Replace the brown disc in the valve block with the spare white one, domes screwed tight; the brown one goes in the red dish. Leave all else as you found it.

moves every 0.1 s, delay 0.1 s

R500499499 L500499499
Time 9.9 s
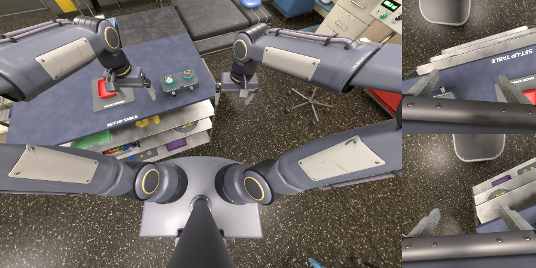C567 R530613333500600500400500500110e574530273 L438610335500600500400500500110e422531262

B505503500
B516509500
B529517500
B538522500
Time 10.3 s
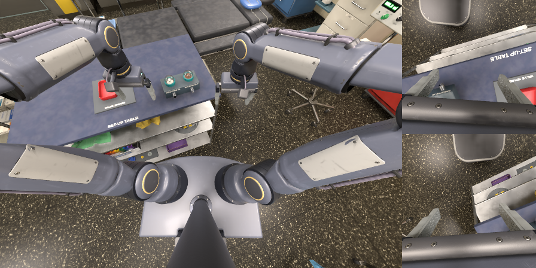C567 R530612334500600500400500500110e574530273 L438610336500600500400500500110e422531261

B539523499
B530518499
B516510500
hold
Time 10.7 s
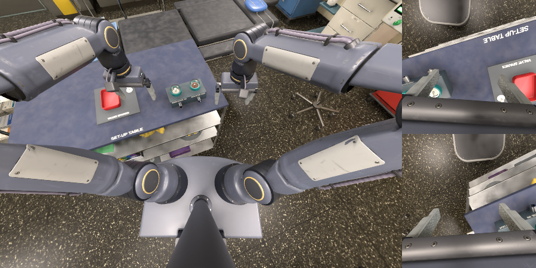C567 R530613333500600499400500500110e575530270 L438611335500600499400500500110e423531259

R503499495
hold
hold
hold
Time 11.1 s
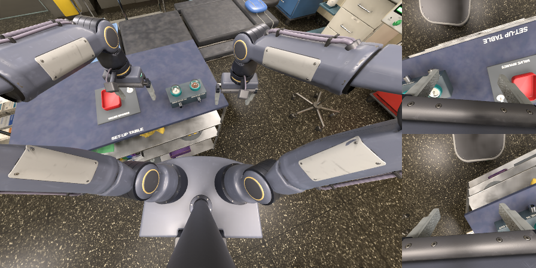C567 R530613333500600500400500499110e574530273 L438610335500600500400500500110e422531262

hold
hold
R492502508500514500473 L494502510500498500460
R484504519500529500500 L487505523500497500460
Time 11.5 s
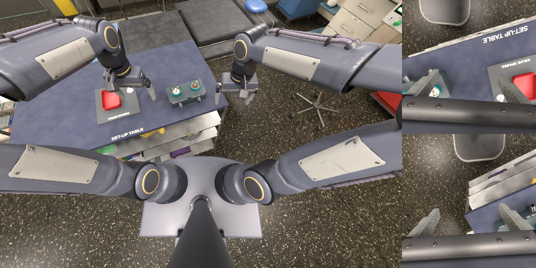C567 R530613333500600500400500501110e574530273 L438610336500600500400500499110e422531262

R476507529500542500500 L480508535500496500460
R472507532500549500500 L477509539500495500460
R469508535500553500500 L475510542501494500460
R470508535501553500500 L475510542501494500460
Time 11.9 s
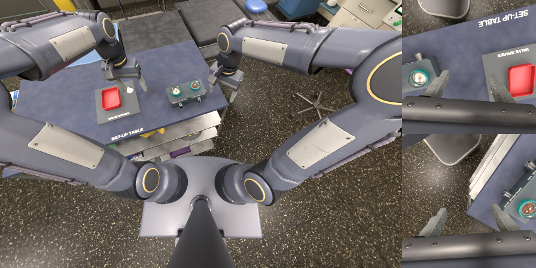C567 R520616345500600499420501560083e566531285 L429614350500600499400500493066e423532274

R470508534501554500500 L476509541501494500471
R471508534501553500500 L478509539500494501500
R470508535501554500500 L481507533501495501500
R471508534501553500500 L486505524501497500500
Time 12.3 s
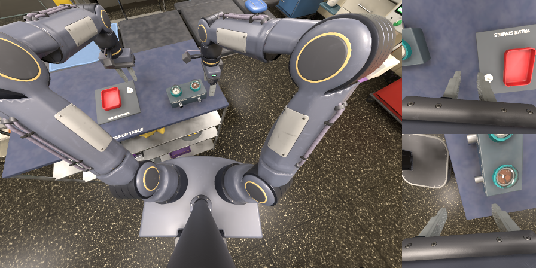C567 R507620360500600499485501599083e550535297 L419618368500600499401500484030e423537290

R471507533501552501500 L493501511
R472507533501551501500
R477506527501543500500
R484504519501532500500
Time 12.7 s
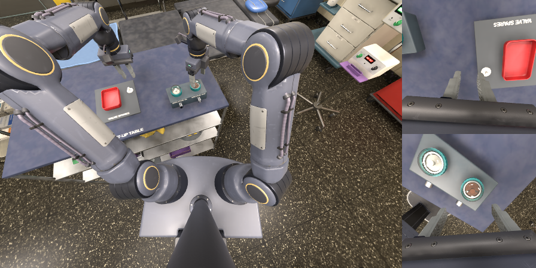C567 R494623374500600500555500583083e534543307 L416619372500600500402500482030e422540296

R492502509501517500500
hold
hold
R501499499
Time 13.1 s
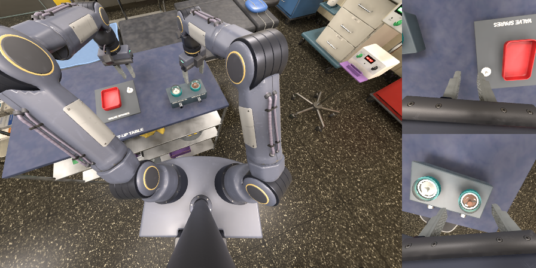C567 R491624378501600500572499569083e527548310 L416619372500600500402500482030e423540296

hold
hold
R502499499
R503498498 L502498498
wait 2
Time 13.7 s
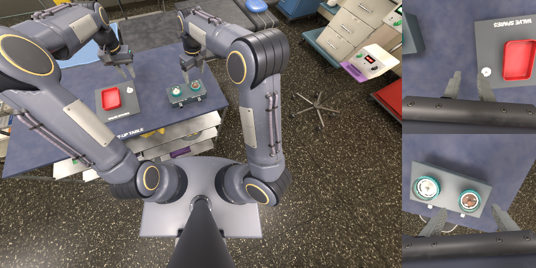C567 R491624378500600500572499570083e527548310 L416619372500600500402500482030e423540296

hold
R501508499500504500500
R502517499500508501500
R502524499500508501500
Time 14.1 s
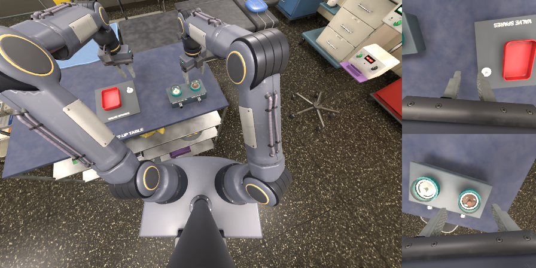C567 R491626378501600500574500567083e527548310 L416619372500600500402500482030e423540296

R503525499500505500500
R502522499500502500500e490507503
R501519499500501500500
R500515499 L501499499
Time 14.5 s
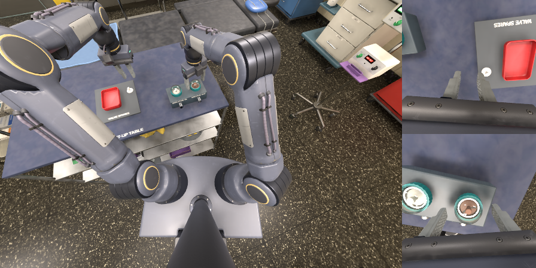C567 R492636378500600500579500562083e525550311 L416619372500600500402500482030e423540296

R501511498
R501506499
R501501499
hold
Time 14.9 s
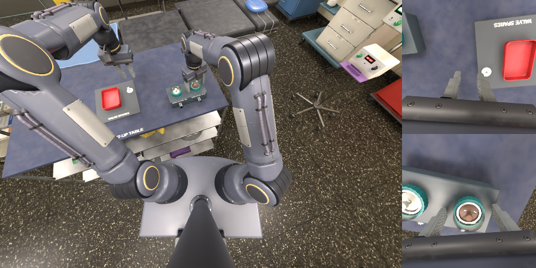C567 R492640378500600500579500562083e523552312 L416619372500600500402500482030e423540296

R501498499500500500461
R501499499
hold
hold
hold
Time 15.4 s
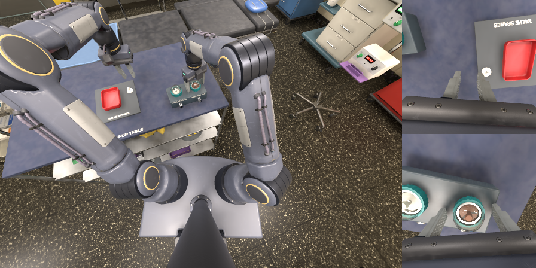C567 R492640378500600500579500562083e523552312 L416619372500600500402500482030e423540296

hold
hold
hold
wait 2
R501499499500477500500
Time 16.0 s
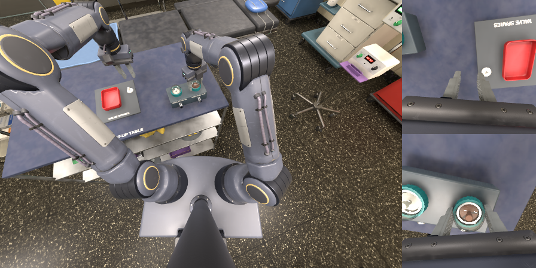C567 R492640378500600500579500562055e523552312 L416619372500600500402500482030e423540296

R501499499500454500500
R501499499500442500500
R501499499500441500500
R501499499500441500500
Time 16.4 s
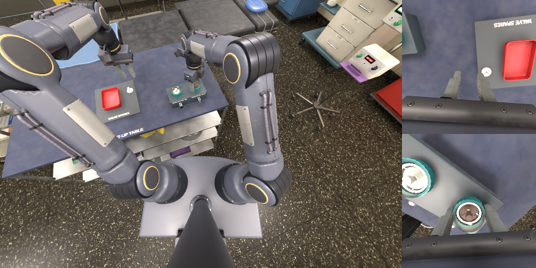C567 R492640378500600500538500593055e527552314 L416619372500600500402500482030e423540296

R501499499500443500500
R501499500500442500500
R501499500500442500500
R501499500500442500500
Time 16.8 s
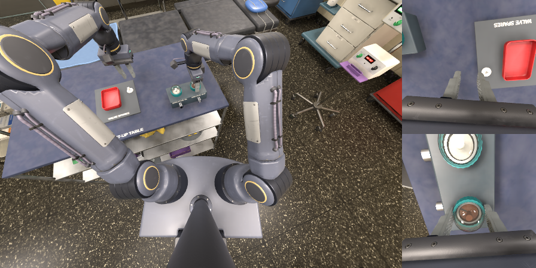C567 R492640378500600500456500590055e532552317 L416619372500600500402500482030e423540296

R501499500500443500500
R501499500500443500500
R501499500500444500500e514508510
R501499500500444500500
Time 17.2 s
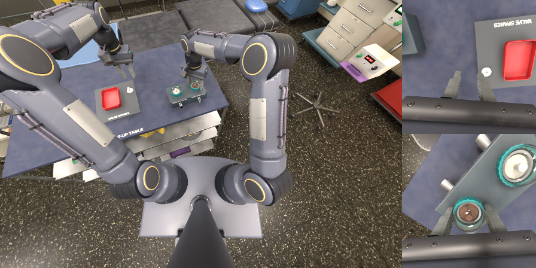C567 R492640378500600500403500526055e538554320 L416619372500600500402500482030e423540296

R501499500500441500500
R501499500500443500500
R501499500500443500500
R500499500500443500500
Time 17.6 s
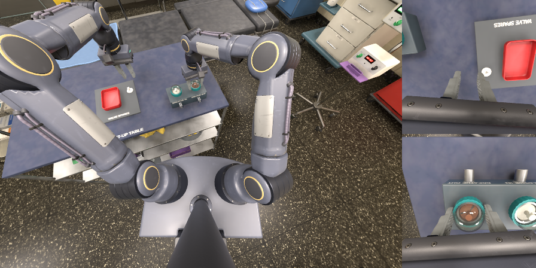C567 R492640378500600500415500447055e543557323 L416619372500600500402500482030e423540296

R500499500500443500500
R500499500500443500500
R500499500500441500500
R500499500500442500500
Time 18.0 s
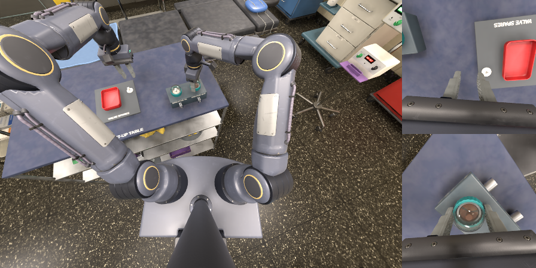C567 R492640378500600500483500402055e547560326 L416619372500600500402500482030e422540296

R500499500500442500500e510511508
R500499499500442500500
R500499499500443500500
R500499499500442500500
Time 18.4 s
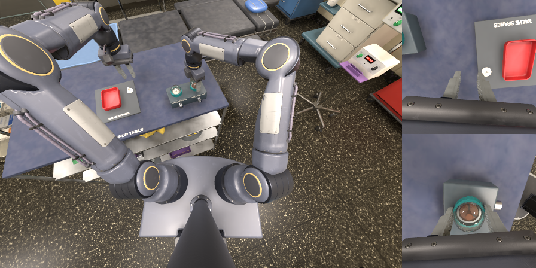C567 R492640378500600500561500421055e551564329 L416619372500600500402500482030e422540296

R500499499500442500500
R500499499500442500500
R501499499500443500500e506512507
R501499499500442500500
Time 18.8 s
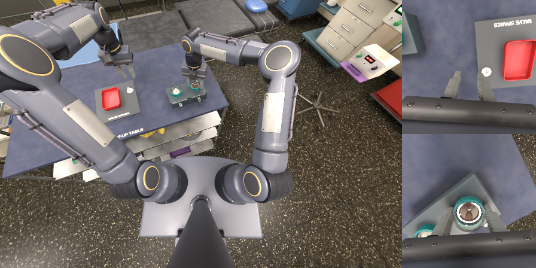C567 R492640378500600500600500492055e553567331 L416619372500600500402500482030e422540296

R501499499500446500500
R501499499500460500500
R501499499500478500510
R501499499500490500509
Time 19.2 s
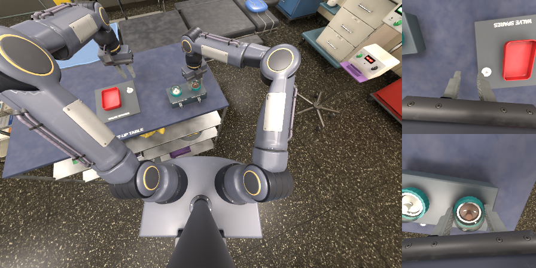C567 R492640378500600500579500561055e555571333 L416619372500600500402500482030e422540296

R501499499500495500500
hold
hold
hold
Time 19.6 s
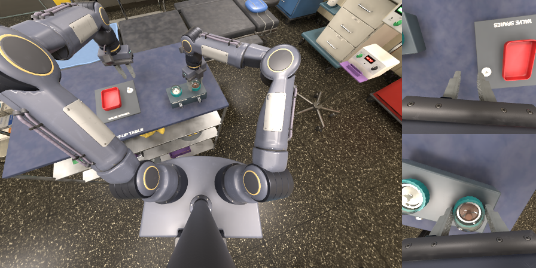C567 R492640378500600500572500569064e556571333 L416619372500600500402500482030e422540296

hold
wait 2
R501499499500523500500
R501499499500547500500
R501499499500557500500e495494497
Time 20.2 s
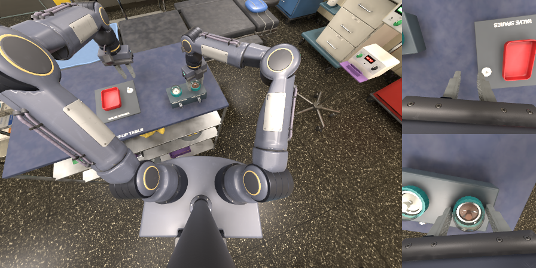C567 R492640378500600500586500551064e555570333 L416619372500600500402500482030e422540296

R501500499500557500500
R500500499500558500500
R500499499501558500500
R501499499501558500500
